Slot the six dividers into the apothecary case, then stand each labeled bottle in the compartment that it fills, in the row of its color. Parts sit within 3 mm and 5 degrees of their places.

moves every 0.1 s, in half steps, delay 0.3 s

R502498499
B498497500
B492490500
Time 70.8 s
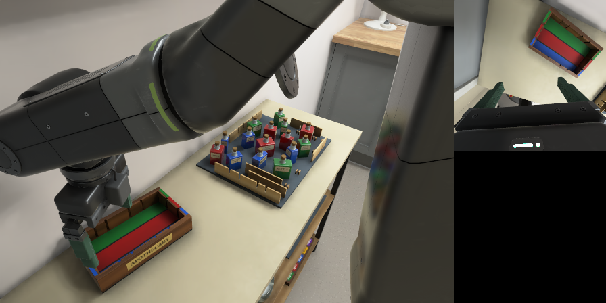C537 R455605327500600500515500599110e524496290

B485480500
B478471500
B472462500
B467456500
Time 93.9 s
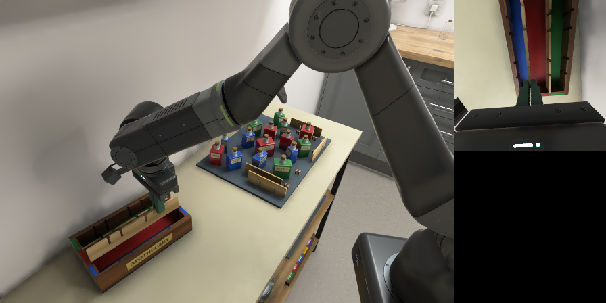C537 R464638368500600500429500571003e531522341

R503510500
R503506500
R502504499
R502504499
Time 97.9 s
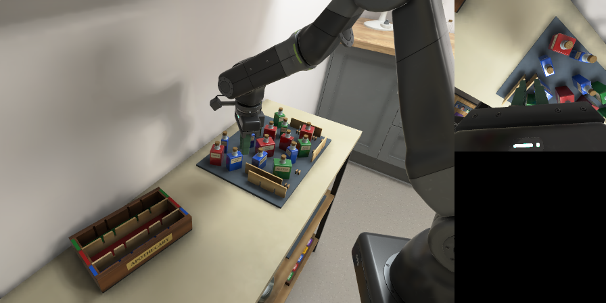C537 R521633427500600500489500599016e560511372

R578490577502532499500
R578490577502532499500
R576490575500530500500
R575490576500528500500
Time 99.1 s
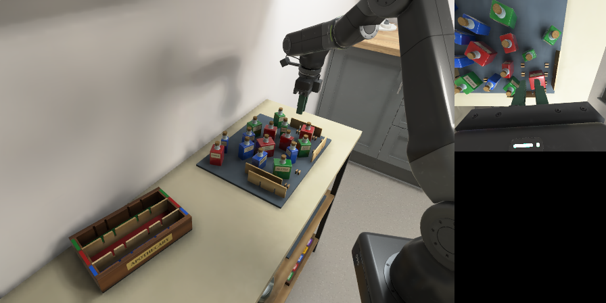C537 R568629476500600499551501586016e580521399

R518520517
R506518505
R502510499503500500500
R500502497
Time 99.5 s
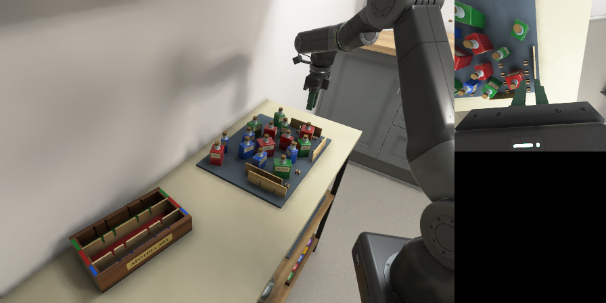C537 R579632488500600499558501581016e585528407

hold
hold
hold
hold
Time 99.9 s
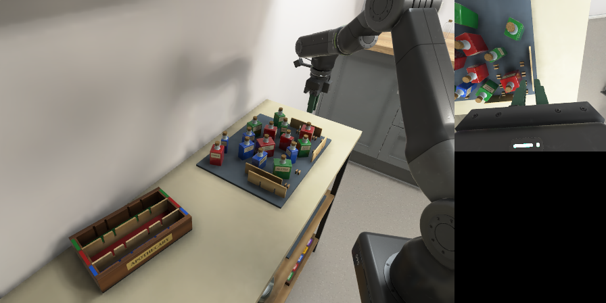C537 R580634488500600500558500581016e585529408

hold
hold
R499498496
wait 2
R500500500
R501506502
R502518506
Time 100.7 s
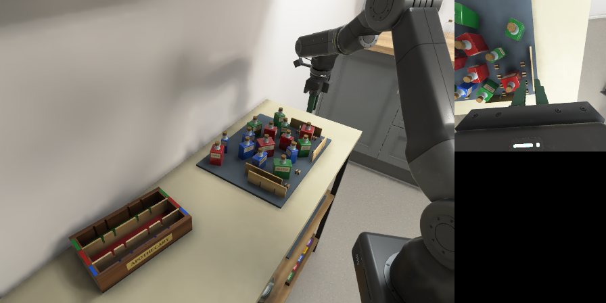C537 R580634488500600500558500581016e585529408

R503534508
R502552503
R502560499
R499554498
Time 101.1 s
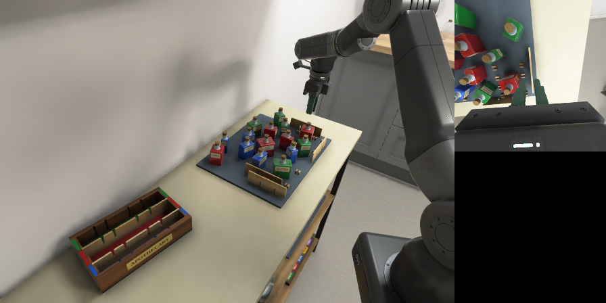C537 R580637489500600500558500581016e585531409

R499540498
R500524497
R500512497
R500504497
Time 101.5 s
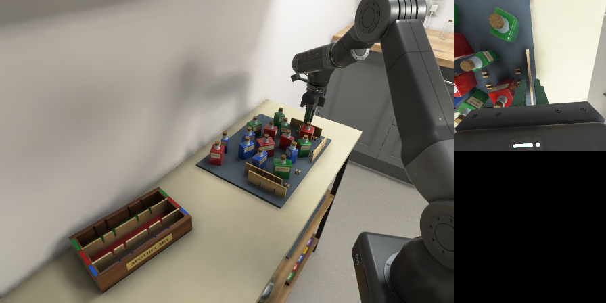C537 R580650490500600500558500581016e583538414

hold
hold
R502498499500500500484
hold
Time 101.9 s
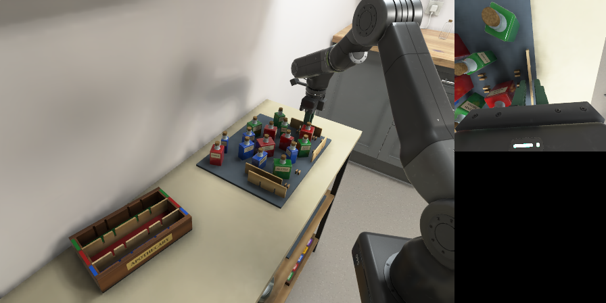C537 R580652490500600500558500581016e583539415

hold
hold
hold
hold
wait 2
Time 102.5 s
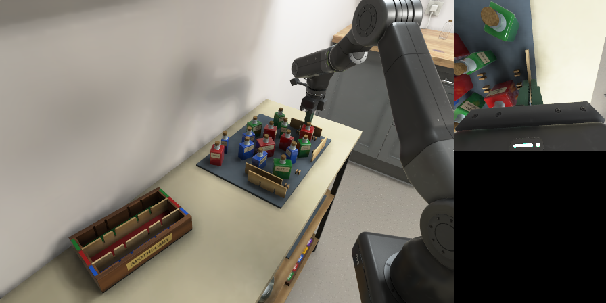C537 R580652490500600500558500581003e583539415

R500480497
R500460497
R496436495
R490420490
R476408475
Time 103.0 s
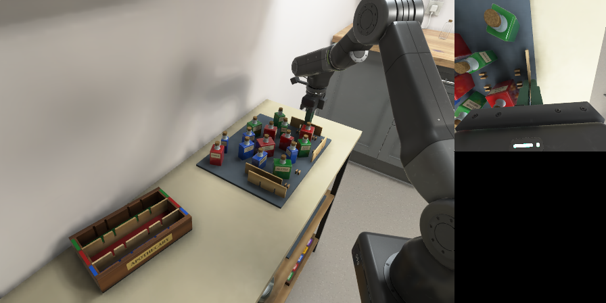C537 R580649490500600500558500581003e583538414

R463410460
R446426445499502498500
R435448434
R428466427
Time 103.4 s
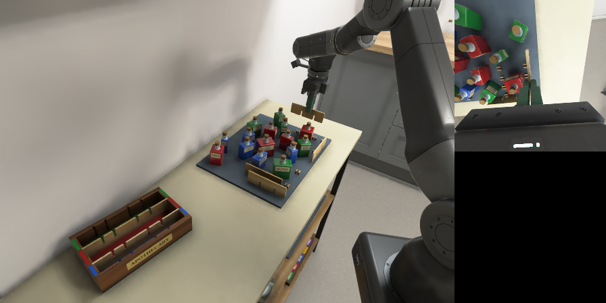C537 R576632486500600501558500581003e584529407

R424480425498502501500
R421492422
R421498422500502500500
R423502420500504500500
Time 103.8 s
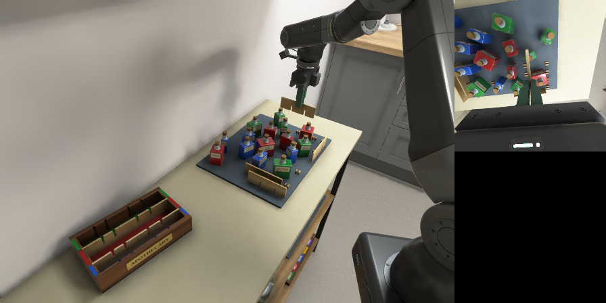C537 R560622470500600500560500580003e577516392

R424504422
R422506423
R422506423501502502500
R423506420501504502500
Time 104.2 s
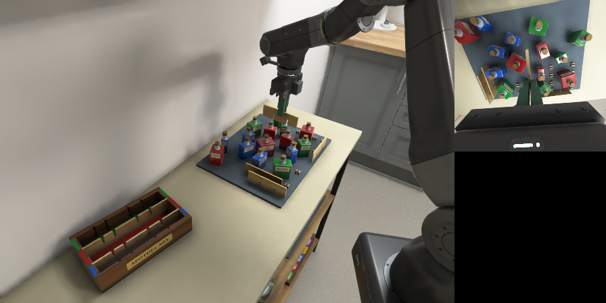C537 R545622455501600500561499579003e572513384

R423504420498504501500
R424504422
R424506422498502501500
R422506423501504502500
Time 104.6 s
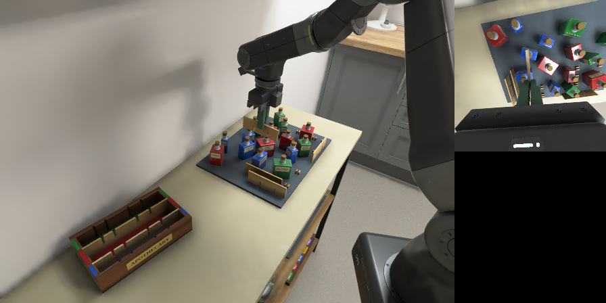C537 R527624438500600501563499578003e565510375

R421504422
R423504420498502501500
R424506422498504501500
R424506422
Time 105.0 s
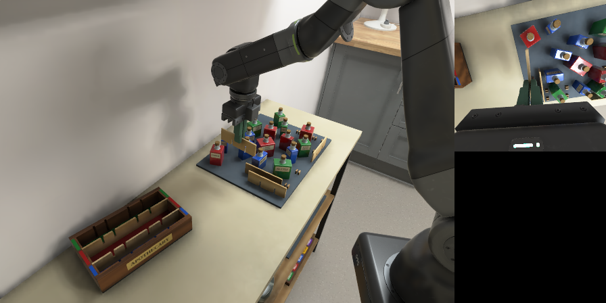C537 R510625422500600501565499576003e558510366

R424506422500502500500
R424504422500504500500
R424504422
R424506422498502501500
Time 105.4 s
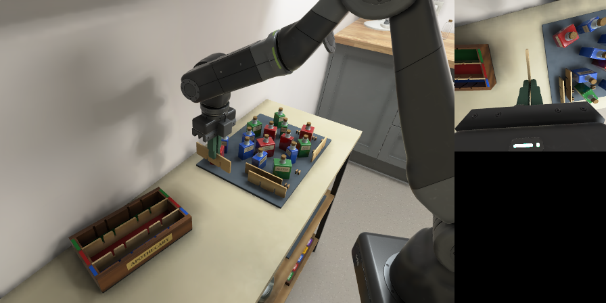C537 R491627403501600500566499575003e548512356

R422506423498502501500
R422506423498504501500
R424506422
R424506422501502502500
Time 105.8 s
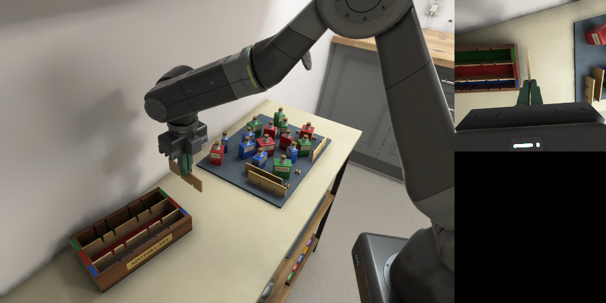C537 R476628388501600500568500573003e542515351

R424508422501502502500
R425510424
R425514426498502501500
R432516433
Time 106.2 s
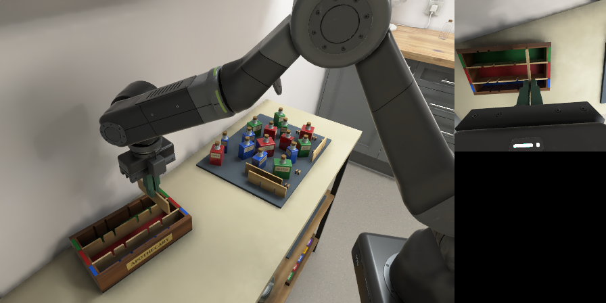C537 R457630369500600501570499572003e530523340

R443520440
R456524455
R470528470
R486524485
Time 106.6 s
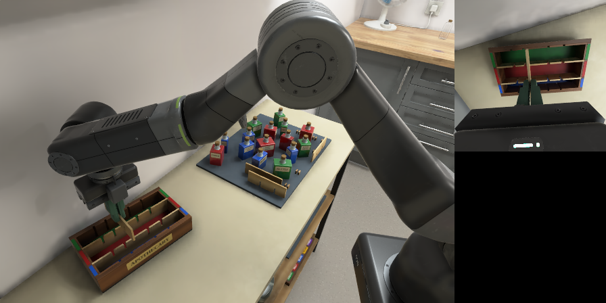C537 R443633356500600500570500571003e523530335

R496516495
R502508499
R503502500500502500500
hold
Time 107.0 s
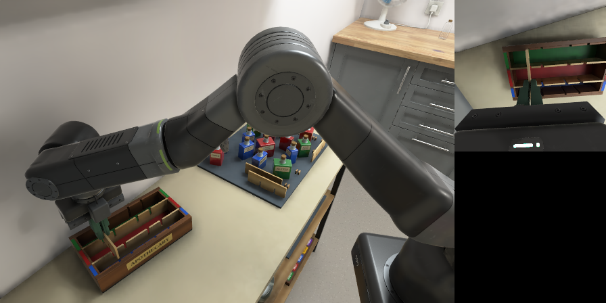C537 R437639350500600500570500571003e517538331

hold
hold
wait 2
R501498502
hold
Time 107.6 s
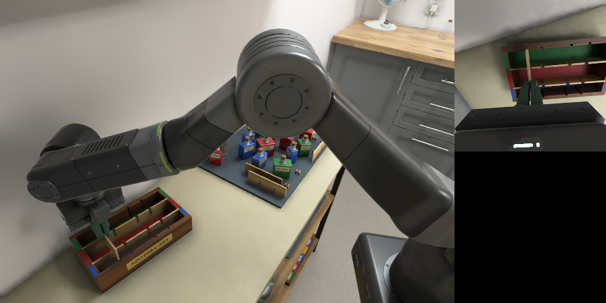C537 R437640350500600500571500570003e517538331

R503498500
hold
R503498500
R503498500
hold
R504498499
R503502500
R503506500
hold
R502502499
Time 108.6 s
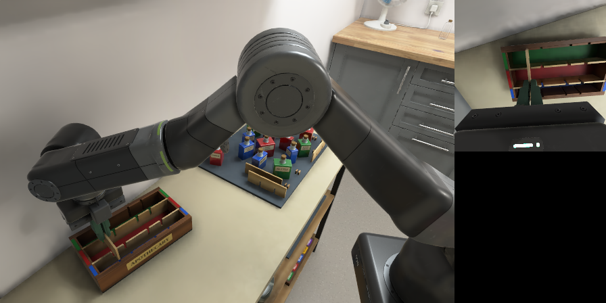C537 R438640350500600500571500570003e517538331

hold
hold
hold
R503512500
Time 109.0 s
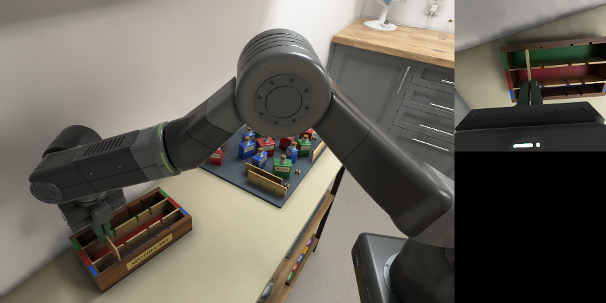C537 R438641350500600500571500571003e517538331

R501528502
R501536502
R503534500
R503526500
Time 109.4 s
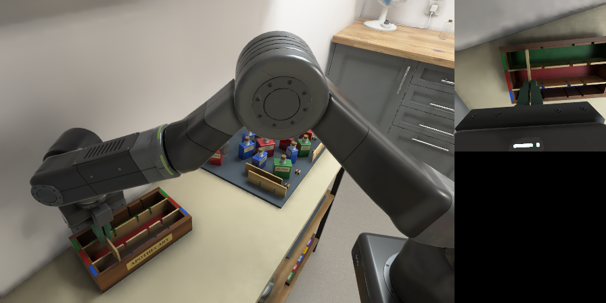C537 R438643350500600500571500571003e517539331

R503516500500500500510
R503506500
hold
hold
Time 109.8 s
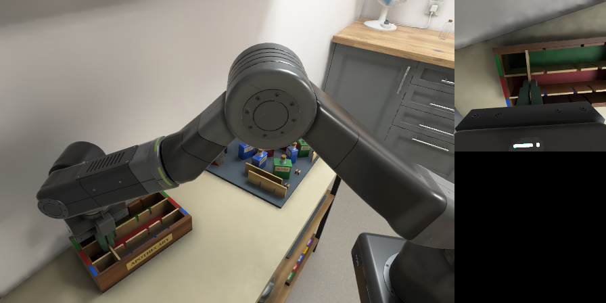C537 R438650350500600500571500571003e514542331

hold
hold
hold
hold
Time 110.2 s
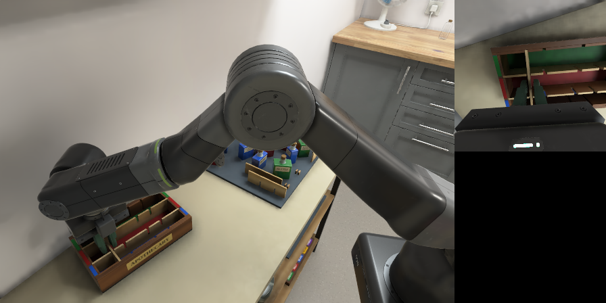C537 R438650350500600500571500571013e514543331

R503484500
R508466504
R528454517501498502500
R550452530
R571458542500498500500
R583466550500496500503
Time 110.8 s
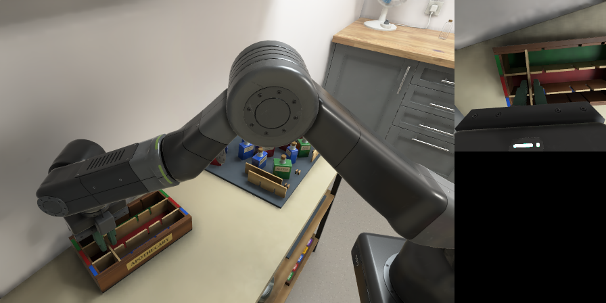C537 R439646351500600500571500571013e517538332

R590474553500496500500
R592478553499496498500
R592482556499494498500
R592484556502494499500
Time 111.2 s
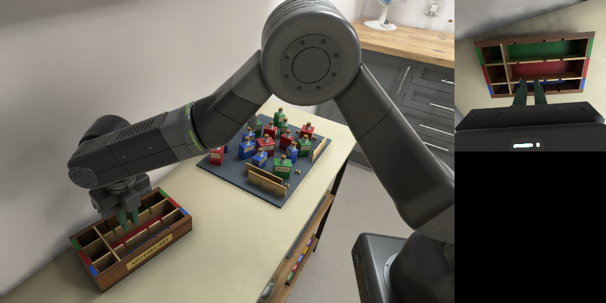C537 R452639359499600500569500572013e525528336

R592484553502494499500
R592484553500494500500
R592486556500494500500
R592486556502494499500
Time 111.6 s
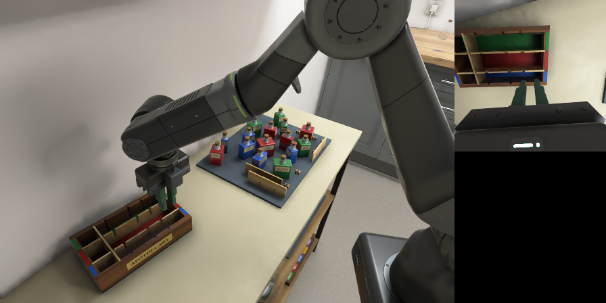C537 R472635371500600500566500575016e537517342

R592486553502494499500
R592486553500494500500
R592488553500494500500
R591490554500496497500
